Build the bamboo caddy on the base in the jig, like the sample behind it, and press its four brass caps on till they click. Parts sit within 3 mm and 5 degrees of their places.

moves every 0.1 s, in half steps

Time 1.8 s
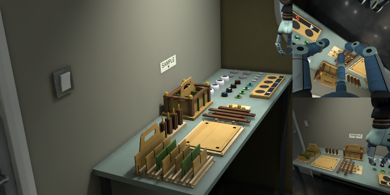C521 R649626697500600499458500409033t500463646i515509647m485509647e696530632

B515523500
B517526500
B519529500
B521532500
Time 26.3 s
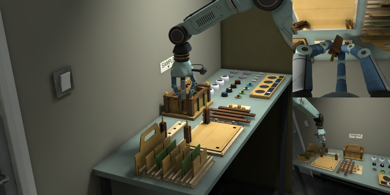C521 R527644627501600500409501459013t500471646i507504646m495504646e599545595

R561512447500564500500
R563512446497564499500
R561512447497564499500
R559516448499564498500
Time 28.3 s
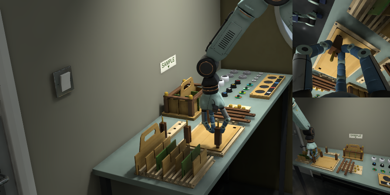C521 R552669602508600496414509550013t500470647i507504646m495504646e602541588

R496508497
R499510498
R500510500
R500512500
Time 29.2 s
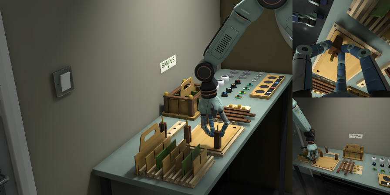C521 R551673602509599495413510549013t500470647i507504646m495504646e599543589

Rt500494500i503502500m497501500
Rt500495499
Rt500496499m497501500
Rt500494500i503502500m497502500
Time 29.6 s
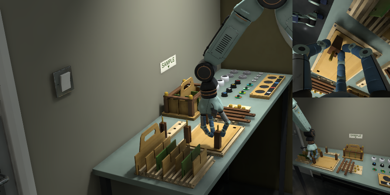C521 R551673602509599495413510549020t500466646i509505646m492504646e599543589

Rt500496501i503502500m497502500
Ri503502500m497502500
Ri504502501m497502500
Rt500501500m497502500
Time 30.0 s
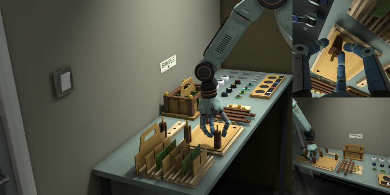C521 R551673602509599495413510549028t500462647i513508646m489507646e599543589

Rm496502501
hold
hold
R500488500
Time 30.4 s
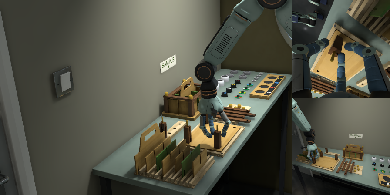C521 R551673602509599495413510549031t500462647i515508647m486508647e599543589

R500472500
R500446500
R496426502
R479422515
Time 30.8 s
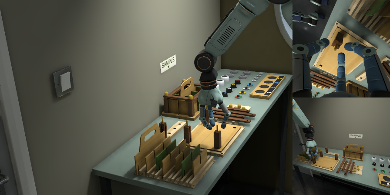C521 R551662602509599496413510549032t500462647i515508647m485508647e605539587

R456430529501500502500
R435460544502502504500
R421490553502502504500
R416504555502500504500
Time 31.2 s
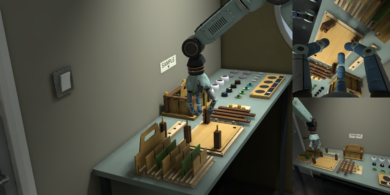C521 R538652611507600496414508550032t500462647i515508647m485508647e602542590

R416508555504500504500
R418508554504500504500
R416508555503500505500
R416510555503500505500
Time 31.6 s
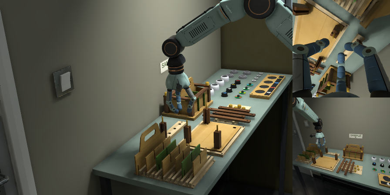C521 R519654623505600498413505550032t500462647i515508647m485508647e589553596

R416512555503500505500
R426524548503500505500
R441538538503500505500
R464538522
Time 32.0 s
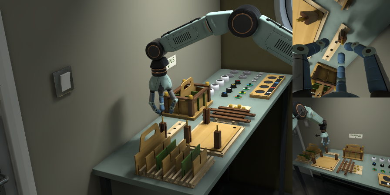C521 R503659633502600499413502550032t500462647i515508647m485508647e578569602

R485530510
R496516502
R500506500
hold
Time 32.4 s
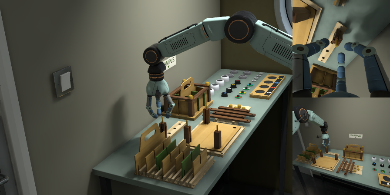C521 R501663635501600500413501550032t500462647i515508647m485508647e576573603

hold
R500510500
R500524500500502500500
R500536500
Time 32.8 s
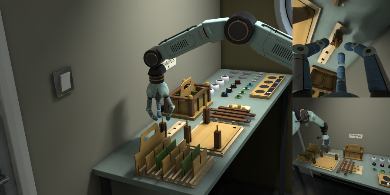C521 R501667635501600500414501551032t500462647i515508647m485508647e576574603

R500540500
R500536500
R500526500
R500514500
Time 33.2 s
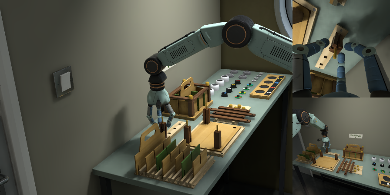C521 R501674635501600500414501551032t500462647i515508647m485508647e574577604

hold
hold
Rt500505500i495497500m505497500
hold
Rt500506500i495497500m505497500
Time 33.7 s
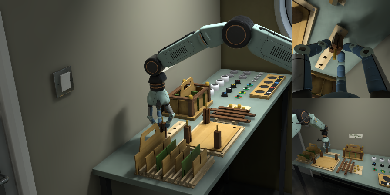C521 R501674635501600500414501551023t500467647i511506647m489506647e574577604

Rt500506500i495497500m506497500
Rt500506500i495497500m505497500
Rt500501499i494497499m506497499
Rt500504499i496497497m504497497
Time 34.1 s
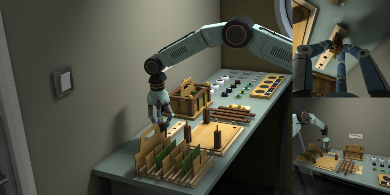C521 R501674635501600500414501551015t500469647i507505648m493505648e574577604

R500498500t500508497i492495494m508494494
R500488500t500512496i488493491m512492491
R501472502
R507450501501504502500
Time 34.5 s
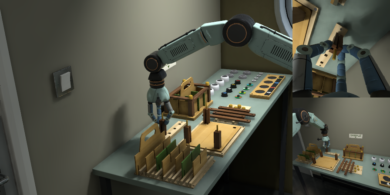C521 R501669635501600500414501551012t500471646i506504646m494504646e575576604

R519436502500510500500
R553450507500528500500
R582476513500546500500
R601492514500556500500
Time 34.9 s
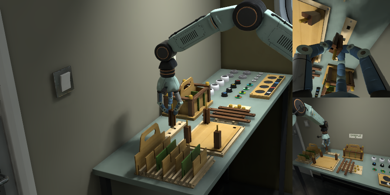C521 R514661637500600500430500571012t500471646i506504646m494504646e584563603

R608498515499560498500
R613500515499564498500
R608500515499562498500
R611500516499562498500
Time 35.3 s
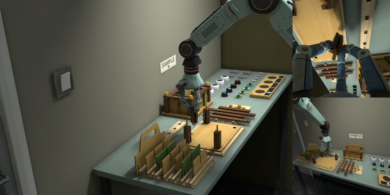C521 R539661640500600500471500596012t500471646i506504646m494503646e597549602

R608500515500560500500
R608500515500560500500
R611500516499562498500
R608500515499560498500
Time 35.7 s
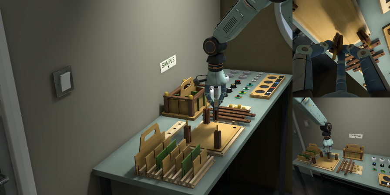C521 R563661644500600499517501598012t500471646i506504646m494503646e610540601

R606502514499558498500
R589516514499550498500
R570530510501540497500
R538534505501522497500
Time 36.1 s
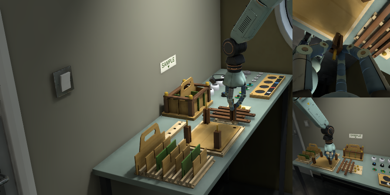C521 R581665647500600499550500587012t500471646i506504646m494503646e617537602

R513530503
R500518500
hold
hold
R500500500
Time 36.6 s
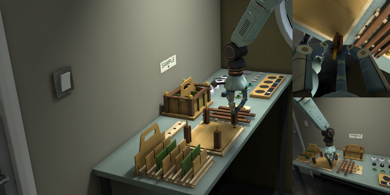C521 R581668647501600500551500586012t500471646i506504646m494503646e616538604

R500504500496500502500
R500510500494500501500
R500512500496500500500
R500512500
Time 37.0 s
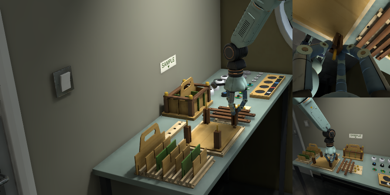C521 R581670647500600497551503586012t500471646i506504646m494503646e615540605

R500510500
R500510500
R500512500
R500510500
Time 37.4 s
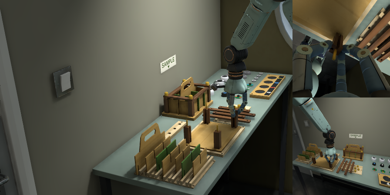C521 R581672647500600496551503586012t500471646i506504646m494503646e614541607

R500506500
hold
hold
Rt500494500i503501500m497501500
hold
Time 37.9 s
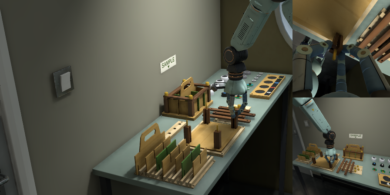C521 R581673647500600497551503586014t500470646i506504646m494504646e614541607

Rt500494500i503502500m497501500
Rt500495500i503502500m497502500
Rt500497500
Rt500499500i503502500m497502500
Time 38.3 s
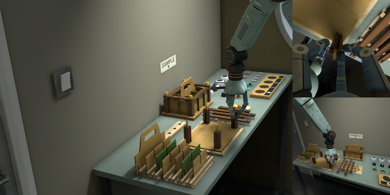C521 R581673646500600497551503586024t500463646i510506646m490505646e613541607

Ri504502501m497502500
Ri504502501m497502500
Ri503502501m496502501
hold
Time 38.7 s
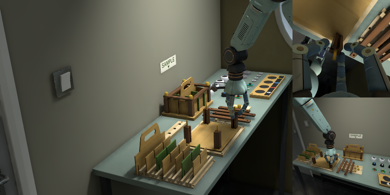C521 R581673647500600497551503586030t500463646i514508646m487508646e613541607

hold
R500486500
R500470500
R500450500
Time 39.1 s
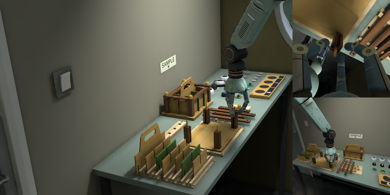C521 R581670647500600497551503586032t500463646i515508647m485508647e615540605

R500436500
R501444502
R501464502
R500484500
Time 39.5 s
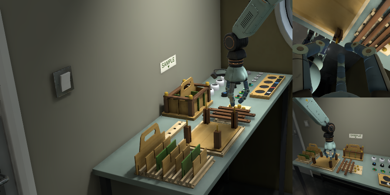C521 R581658647500600497551503586032t500463646i515509647m485508647e620535600

hold
hold
R497486499t500506500i499500500m501500500
R493470495500496500500t500512500
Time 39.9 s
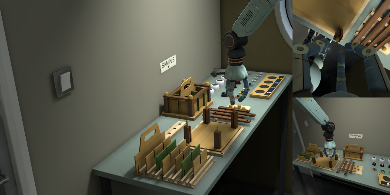C521 R581657647500600497551503586031t500464646i515509647m485508647e621535599

R469464478501484502500t500512500
R441466458502468504500t500512500
R417478441502456504500t500507500i499499499m501499499
R403490430504448504500t500502499i495497498m505497498
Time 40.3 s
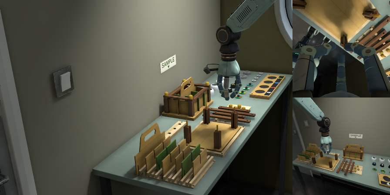C521 R570650638499600498531502595019t500479647i514508647m486508647e620533593

R399496427504446504500t500504500i501500500m500499500
R398496426504444504500t500503499i498498499m502499499
R396498427504446504500t500506498i494496497m506497497
R395498425504446504500t500501500i499500500m500501500
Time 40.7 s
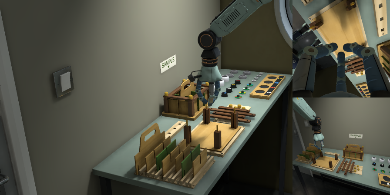C521 R547649622497600501490499599011t500483645i510506645m490506645e613535590

R398498426504446504500t500503500i497498499m503498499
R398496426504444504500t500498501i503502501m497501501
R399496427506444504500t500500501i505503502m496502502
R398498426506444504500i505503502
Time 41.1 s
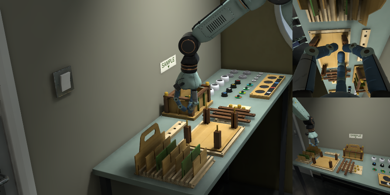C521 R525648606494600503450494586012t500483646i511506645m489506645e601541586

R400498429508446503500
R400498429508448503500
R410510436506454504500
R423528444505458502500
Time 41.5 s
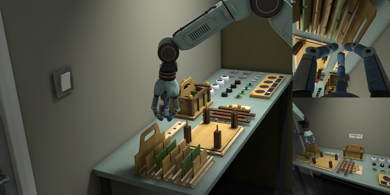C521 R504649590491599506421489560016t500484647i514508646m487508647e588550580

R454558467504474503500
R485580487501492502500
R500570500
R501546502
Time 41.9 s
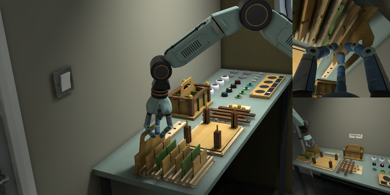C521 R498663586490599507414488550016t500484647i514508646m487508647e580558579

R501520502
hold
hold
R500500500
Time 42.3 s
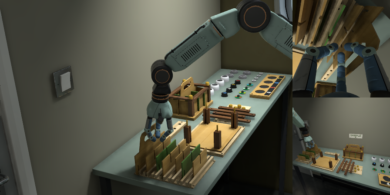C521 R498665586489599507415488550016t500484647i514508646m487508647e580559579

R500502500
R500510500
R498522501
R496534502
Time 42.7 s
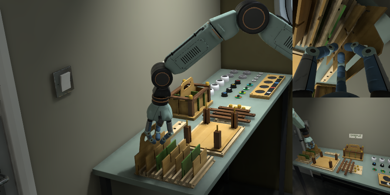C521 R498669586490599507415488550016t500484647i514508646m487508647e579560579

R496540502
R498534501
R498524501
R498512501
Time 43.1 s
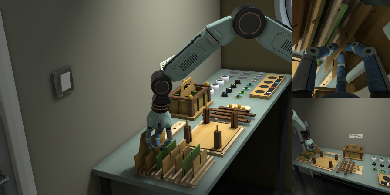C521 R497675586490599507415488551016t500484647i514508646m487508647e576564579

hold
R500500500
hold
Rt500505500i496498500m504498500
hold
Rt500505500i496497500m505497500
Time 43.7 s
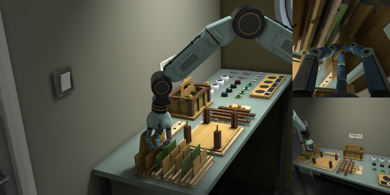C521 R497675586489599507415488551009t500488647i511507647m489506647e576564579

Rt500505500i496497500m505497500
Rt500500499i495497500m500499500
Rt500499499i495497499m499500499
Ri494496499
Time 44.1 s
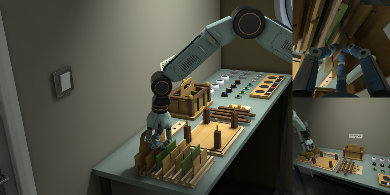C521 R497675586489599507415488551006t500487647i507505647m490506647e576564579

Rt500508497i493495495m509494495
Rt500514494i487492490m516491491
Rt500518491i483489486m520488487
R500498500m518489488
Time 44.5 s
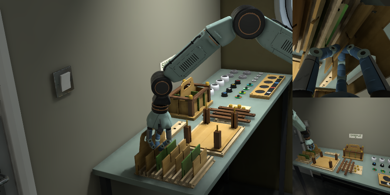C521 R497675586490599506415488551000t500490646i505504646m494504645e576564579

R500486500
R500468500t500515492i484489488
R500442500
R500418500
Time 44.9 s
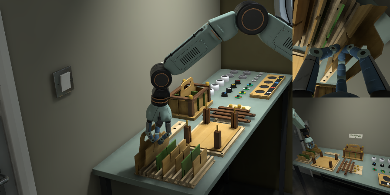C521 R497666586489599506415488551000t500489646i505504646m495504645e578561579

R500400500t500516491
R504400504
R520414526499500498500
R536438549496502497500
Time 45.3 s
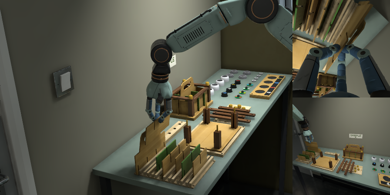C521 R500646590490599506415488551000t500489646i506504646m495504645e586552580

R550462569496502497500
R561480581496502497500
R565488586494502496500
R568488587494504496500
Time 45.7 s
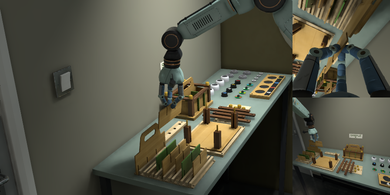C521 R513642608491600502415492553000t500489646i506504646m495504645e595545586

R564488584496504496500
R563488582497502495500
R565488586496502496500
R565490586496502496500
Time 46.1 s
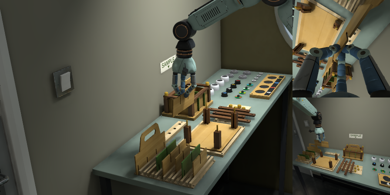C521 R527639626494600498416496555000t500489646i506504646m495504645e603542593

R563496581496504496500
R554510572
R535540547498502496500
R515566521
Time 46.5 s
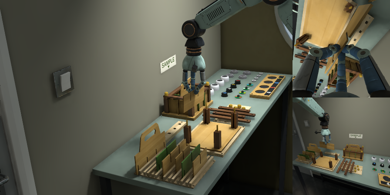C521 R537645639496600496417499556000t500489646i506504646m495504645e605542599

R505564506
R500540500
R499518498
hold
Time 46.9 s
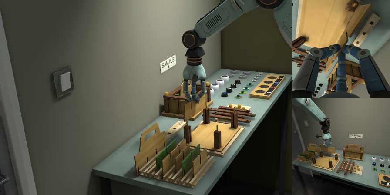C521 R537652639497600496417500556000t500489646i506504646m495504645e602545601

hold
hold
R502506499499500498500
R504510498498500496500
R503512501497500499500
